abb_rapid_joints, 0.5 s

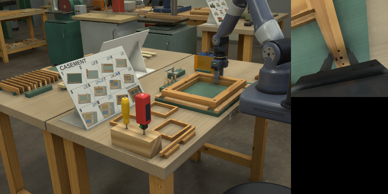R joints 22 39 109 0 31 159, 393 -133 41, 0 0 -100, -1 -100 0, 45. Torso joints 571. Base. Camera -321 1456 642, 57 -73 -38, -80 -60 -4
MoveAbsJ [21.7,39.3,109.2,0.1,31.3,158.9], vmax, fine, tool0;
g_MoveTo 44.9;
Set_torso [570.6];
Set_base [0.0,0.0,0.0];

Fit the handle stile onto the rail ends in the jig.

MoveAbsJ [21.8,39.4,109.1,0.1,31.4,158.8], vmax, fine, tool0;
g_MoveTo 60.4;
Set_base [0.0,0.1,0.0];
